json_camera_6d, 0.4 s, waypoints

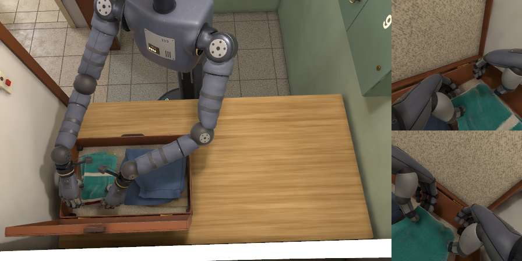R -484 278 1288, 7 48 88, 7 88 -48, 50, tips 15 14 124, 21 79 125, 4 79 125, -13 80 121, -28 82 109. L -387 277 1299, -54 15 83, 17 -95 28, 28, tips 15 -25 124, 21 -69 125, 4 -68 125, -12 -69 121, -28 -71 110. Base. Camera 1402, -2 -35 -94
{"right": {"position": [-0.484, 0.278, 1.288], "rotation": [0.995, -0.091, -0.028, 0.066, 0.875, -0.479], "gripper": 0.050, "thumb": [0.015, 0.014, 0.124], "index": [0.021, 0.079, 0.125], "middle": [0.004, 0.079, 0.125], "ring": [-0.013, 0.080, 0.121], "little": [-0.028, 0.082, 0.109]}, "left": {"position": [-0.387, 0.277, 1.299], "rotation": [-0.825, -0.289, -0.486, 0.168, -0.946, 0.278], "gripper": 0.028, "thumb": [0.015, -0.025, 0.124], "index": [0.021, -0.069, 0.125], "middle": [0.004, -0.068, 0.125], "ring": [-0.012, -0.069, 0.121], "little": [-0.028, -0.071, 0.110]}, "base": [0.000, 0.000, 0.000]}

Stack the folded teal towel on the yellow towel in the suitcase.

{"right": {"position": [-0.484, 0.260, 1.283], "rotation": [0.995, -0.091, -0.028, 0.066, 0.875, -0.480], "gripper": 0.049, "thumb": [0.015, 0.014, 0.124], "index": [0.021, 0.079, 0.125], "middle": [0.004, 0.079, 0.125], "ring": [-0.013, 0.080, 0.121], "little": [-0.027, 0.082, 0.109]}, "left": {"position": [-0.381, 0.246, 1.256], "rotation": [-0.817, -0.370, -0.442, 0.218, -0.908, 0.358], "gripper": 0.028, "thumb": [0.015, -0.024, 0.125], "index": [0.021, -0.069, 0.125], "middle": [0.004, -0.069, 0.125], "ring": [-0.012, -0.069, 0.121], "little": [-0.027, -0.071, 0.109]}, "base": [0.000, 0.000, 0.000]}
